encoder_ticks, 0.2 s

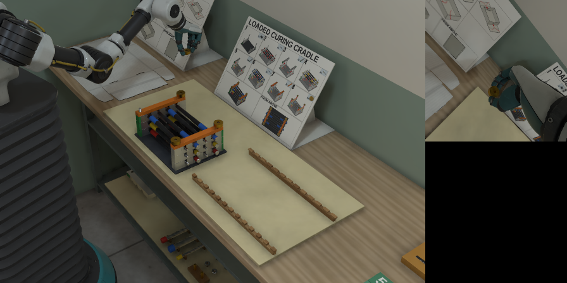R joints 51 -10 63 -10 -75 4, 685 -145 155, 0 0 -100, 100 1 0, 23, tips 15 29 124, 24 67 125, 6 66 125, -10 42 56, -22 42 51. Torso joints 348. Base. Camera -695 -1428 1138, 62 52 -59, 64 -77 0
2623,1937,2766,1938,1196,2092,23,15,29,124,24,67,125,6,66,125,-10,42,56,-22,42,51,348,0,0,2048

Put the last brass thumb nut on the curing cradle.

2615,1933,2787,1933,1186,2090,8,16,41,121,23,60,123,6,60,123,-11,43,56,-22,42,50,348,-15,5,2048
